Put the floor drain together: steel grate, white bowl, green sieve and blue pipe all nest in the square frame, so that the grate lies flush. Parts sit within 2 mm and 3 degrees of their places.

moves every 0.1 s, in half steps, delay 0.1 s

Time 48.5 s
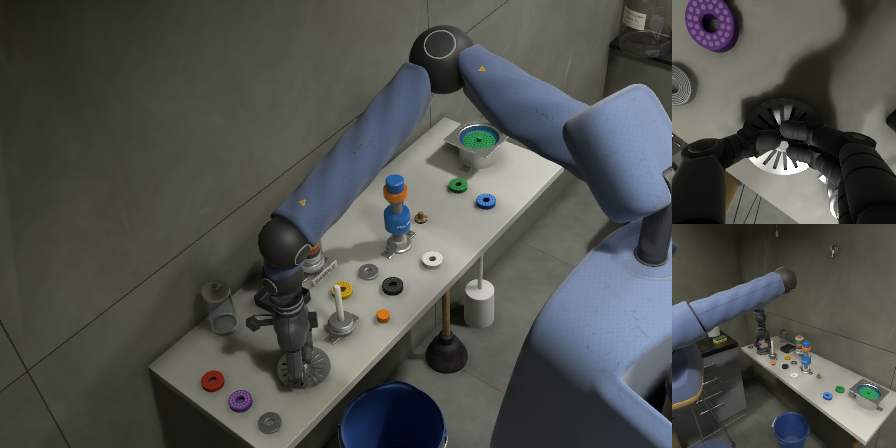C542 R450835516500600500501500600001t500486659i515505657m485514661e529701573

R505406504502504513500
R513392509503506521500
R521388515504508527500e577430539
R531390529505512528500e589432544
R540398542504516527500e599442548
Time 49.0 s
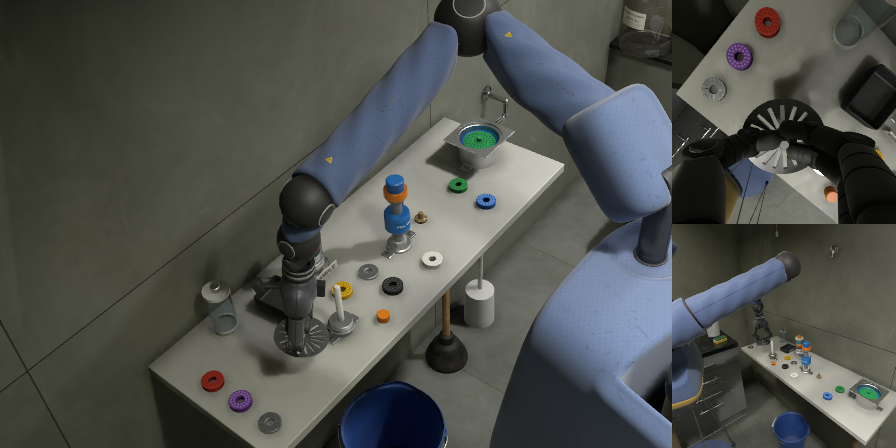C542 R452811518484599503505498600001t500486659i515504657m485514661e543684579

R553418555503516521500
R564436570502518513500
R569454580500518506500
R570470584500518500500
R570478584501518498500e592488537
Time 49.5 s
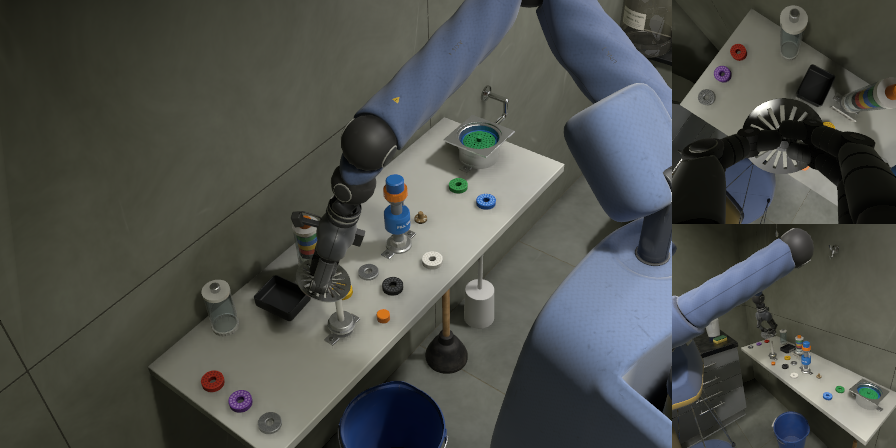C542 R467790535468594510522497598001t500486659i515504657m485514661e571672593

R570478584501518496500e593488532
R572476585501518496500e595492531
R571476587501518498500e596496529
R572478588501518498500e599498526
R571480589501518496500e595500521
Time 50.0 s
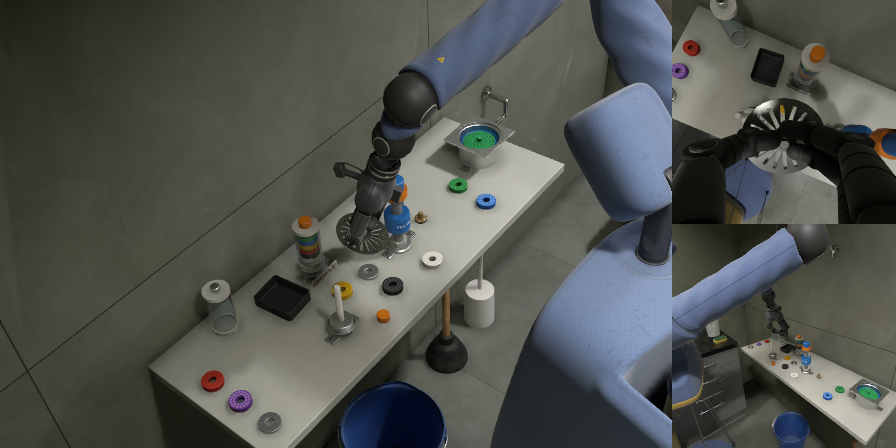C542 R487784560471595515538497593001t500486659i515504657m485514661e598669602

R568480590503518497500e592506518
R568484590501518498500e592508515
R565488590501518498500
R565492593503518497500
R564500594503518497500
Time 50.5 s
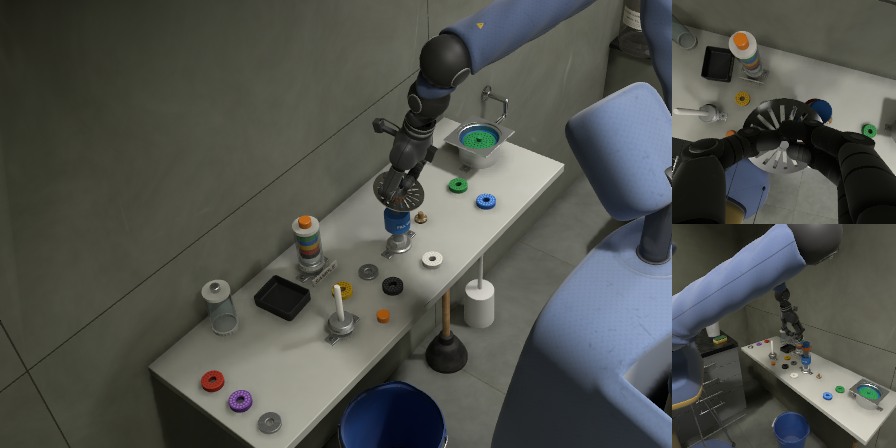C542 R506780585475595519553496585001t500486659i515504657m485514661e624670607

R563504593503518500500e576524510
R563510596503518500500e573524507
R558514595503518500500t500507497m500488494e567530507
R558520595503518500500e560536509
R556524595503518500500e556536508
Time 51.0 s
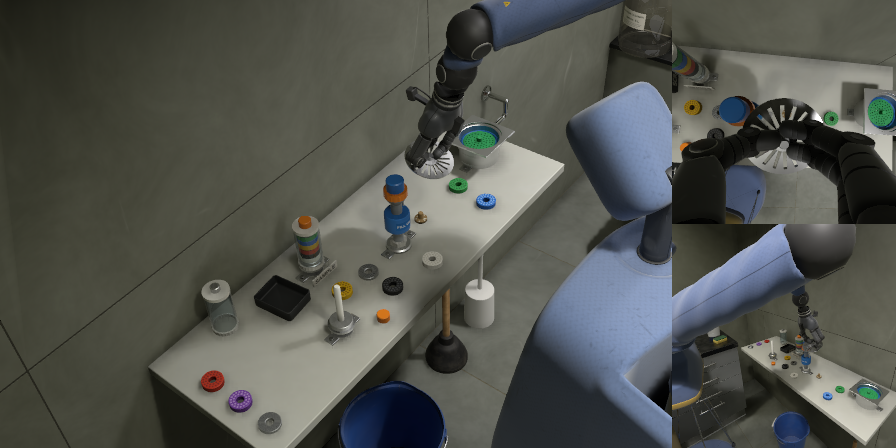C542 R524783612479595524566495575001t500486659i515504657m485514661e645677609

R554528594503518500500e549536508
R553534592503518500500e543540508
R551536594500518500500e540540508
R549538594496518499500e529540509
R549542594490518494500e509534511
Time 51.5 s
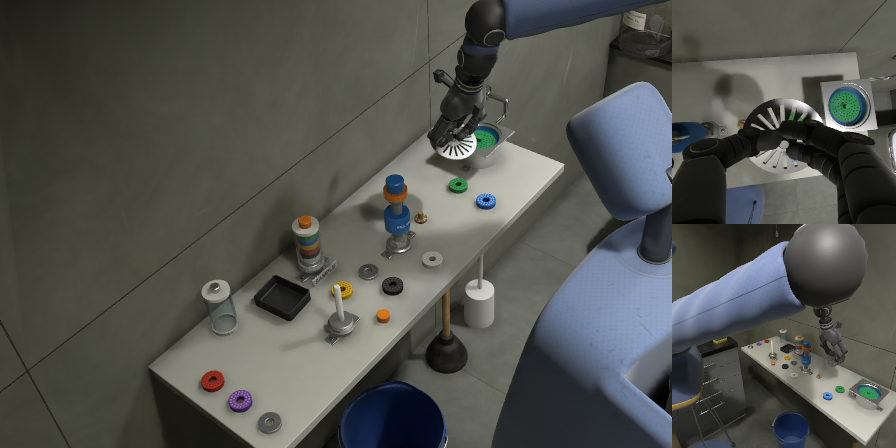C542 R539792639483595527578495563001t500486660i515504657m485514662e658686611

R547544596484518491500
R543544592478516489500
R541546588475512486500
R536542578476510488500
R529538564479508490500
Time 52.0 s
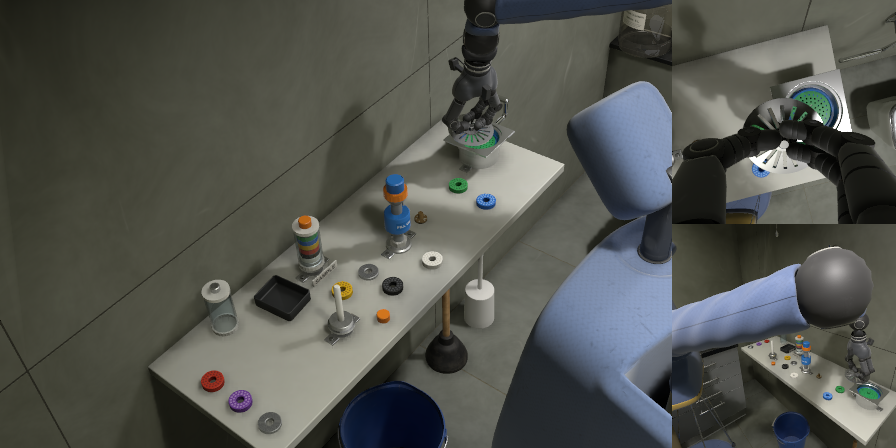C542 R552806665495599511586499551001t500486660i515504657m485514662e654695615

R522530542487504494500
R513522524495502496500
R507508511
hold
hold
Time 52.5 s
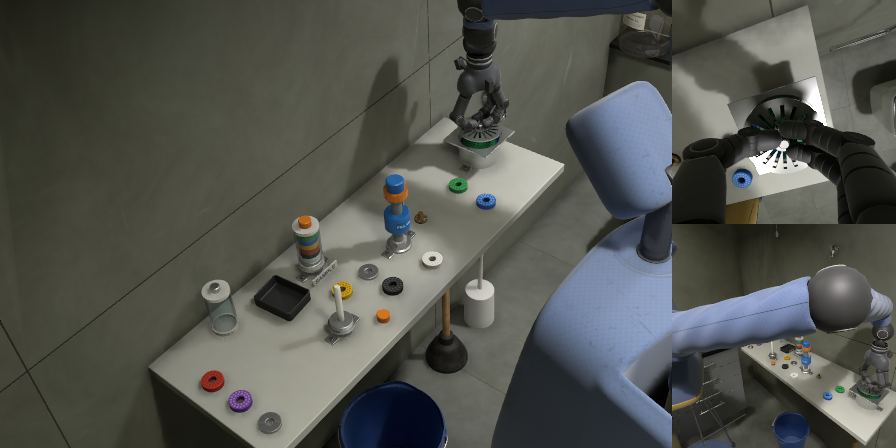C542 R558814676500600499588500547001t500486660i515504657m485514662e646700617

hold
hold
R498496496t500506496m500488492
hold
hold
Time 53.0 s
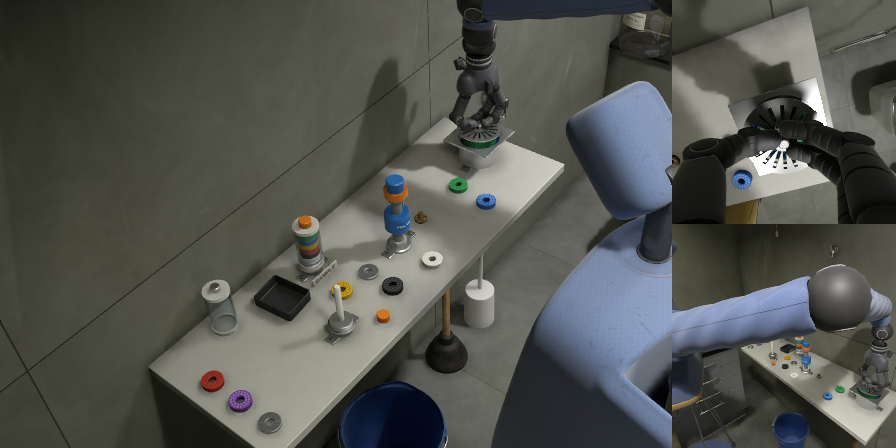C542 R557814676500600500588500547001t500486660i515504657m485514662e646700617

hold
R500504497e487502502
R500514497498500499500
R498518496
R501516496
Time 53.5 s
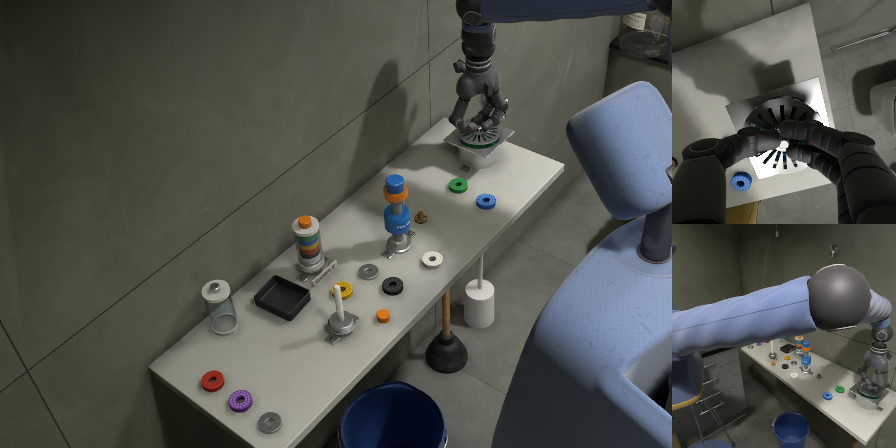C542 R557817676501600499588500547001t500485660i515504657m485514661e645700617

R501510496
R500506497
hold
hold
hold
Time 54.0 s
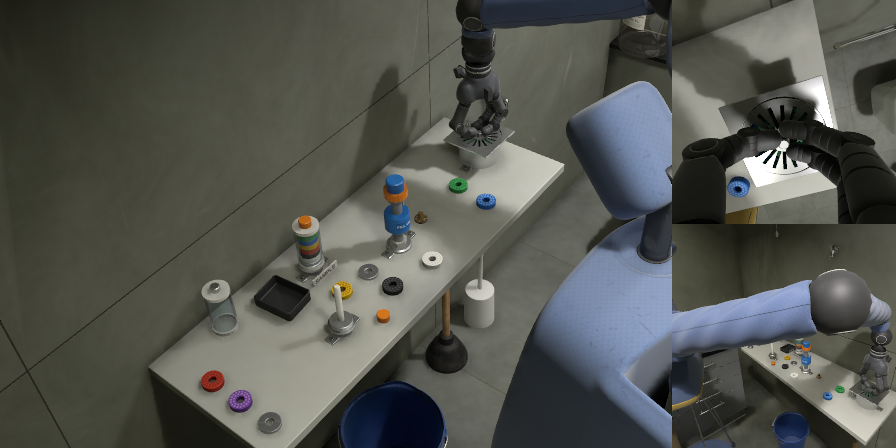C542 R558820676501600499588500547001t500485659i515504657m485514661e644702618

Rt500505498m500491495
R500494497t500502499m500497498
R500492497t500499500i500501500m500501500
R500490497t500498500i500502500m500502500
R501488496t500496500i500504500m500504500
R500484494503500500500t500495500i500505500m500505500
R502472491507500501500t500489499i500517501m500511499
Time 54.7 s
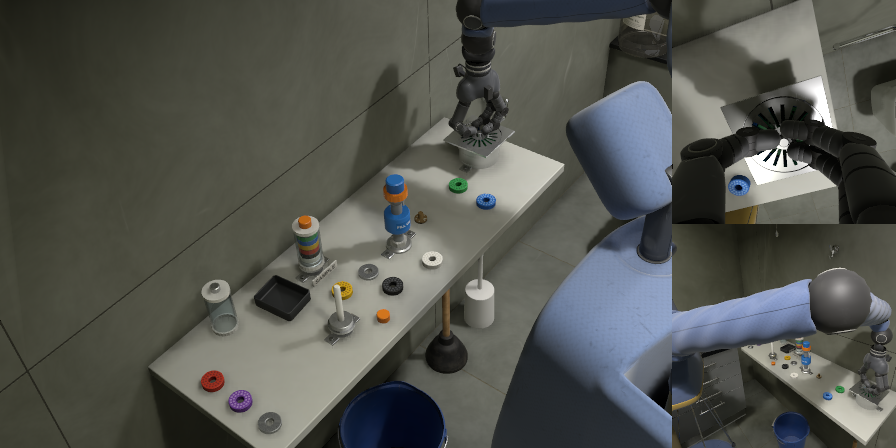C542 R558819676501600499588500548004t500483660i515505657m485516661e645701618

R505458485510500503500t500483500i500521502m500517499
R508440475516500509500t500482503i500526506m500518503
R510426469522500511500
R513414464526500509500i500511504m500506503
R511412462526500509500e574470471
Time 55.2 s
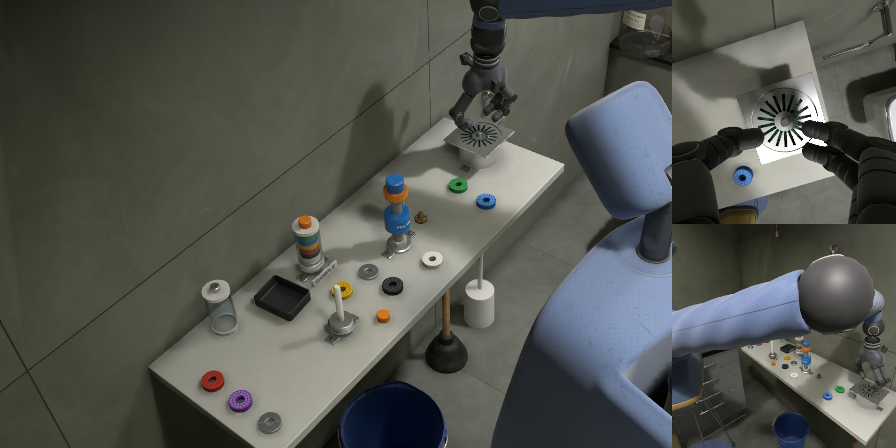C542 R559806672496599512588498547048t500463662i515532662m485535663e658696614

R509420468523500510500i500502501
R508434475518500507500t500501500
R505456485512500505500
R501474493t500499500
R500488494t500499500
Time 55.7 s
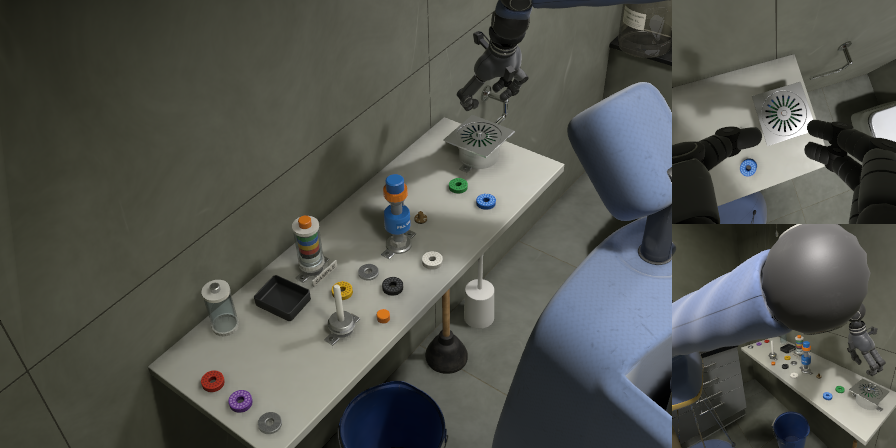C542 R562787666488594532588495547052t500462662i515537664m485537664e674689608

hold
hold
hold
hold
hold
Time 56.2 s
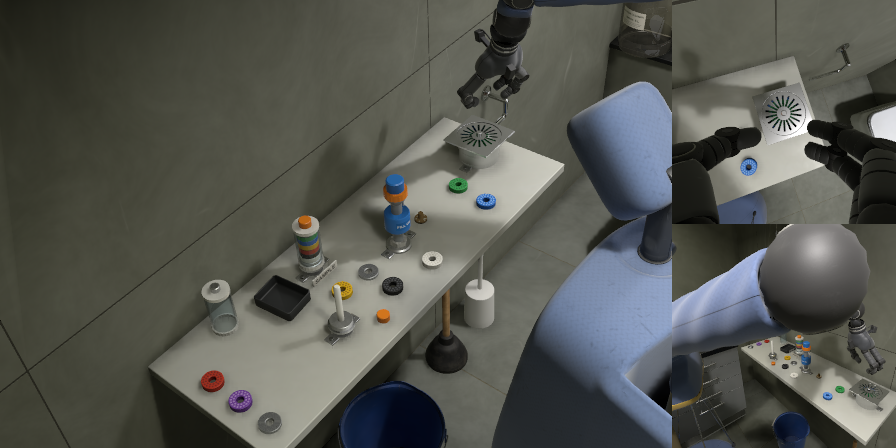C542 R562786665488594532588495547053t500461663i515537664m485537664e674689607

hold
hold
hold
hold
hold
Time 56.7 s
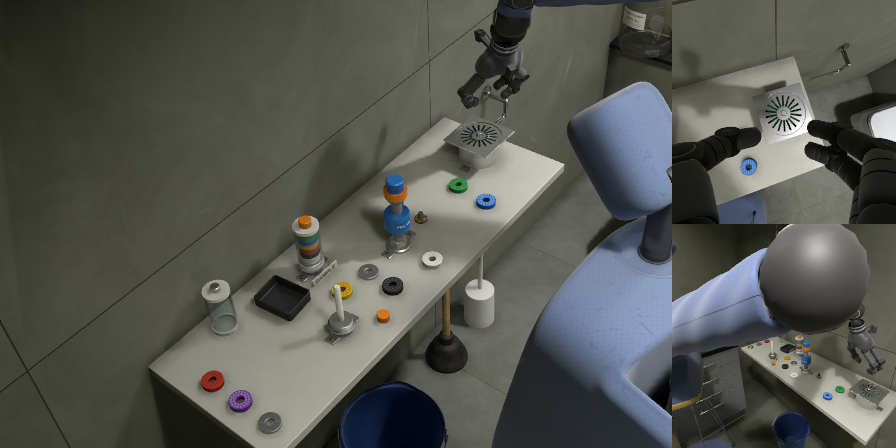C542 R562786665488594532588495547053t500461663i515537664m485537664e674689607

done
